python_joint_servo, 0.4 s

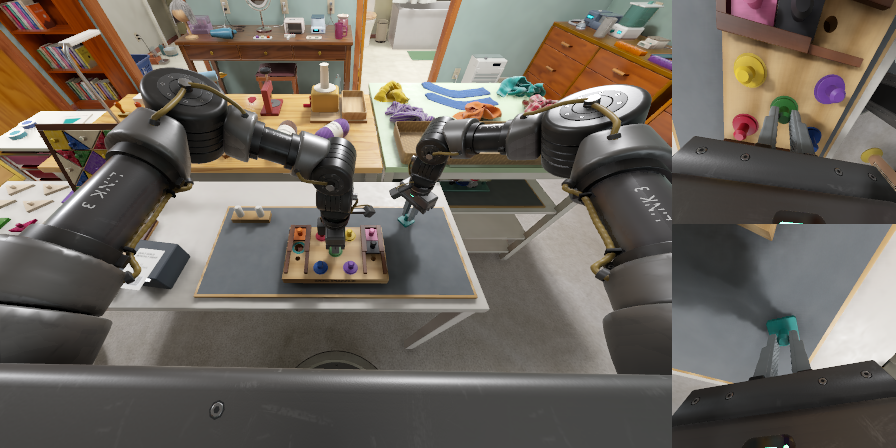R joints 95 20 -125 76 -59 12 23, 601 -234 44, 0 0 -100, 82 57 0, 16. L joints 96 -1 -114 97 -66 4 98, 460 8 72, 0 0 -100, -100 -1 0, 16. Torso joints 696. Base. Head 1 53. Camera 124 1 623, 60 1 -80, 2 -100 0
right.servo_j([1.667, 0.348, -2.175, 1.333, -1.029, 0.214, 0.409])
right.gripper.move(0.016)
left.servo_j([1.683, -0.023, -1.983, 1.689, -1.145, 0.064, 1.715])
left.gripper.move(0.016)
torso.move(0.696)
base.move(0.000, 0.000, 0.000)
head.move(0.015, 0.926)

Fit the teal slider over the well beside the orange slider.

right.gripper.move(0.009)
left.servo_j([1.681, -0.024, -1.984, 1.688, -1.144, 0.062, 1.715])
left.gripper.move(0.031)
